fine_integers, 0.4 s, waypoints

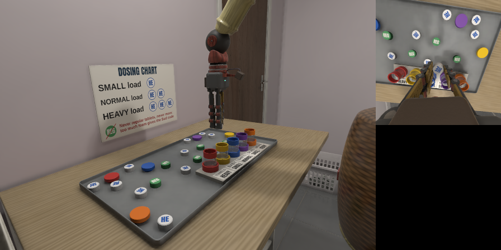R 570 98 125, 1 0 -100, 26 -97 0, 30. Camera 108 681 316, 71 -66 -26, -69 -72 -5
56964,9824,12457,-31107,-4108,-92,3025

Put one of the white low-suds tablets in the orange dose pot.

52273,1574,12560,-31172,-4126,-6,2554
